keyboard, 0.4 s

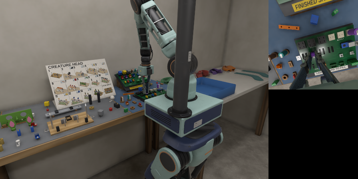R 73 396 1109, 0 100 0, 83 0 56, 14. Base. Camera 448, -1 33 94, 100 3 0

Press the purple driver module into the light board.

> d1 r1 w1 z22
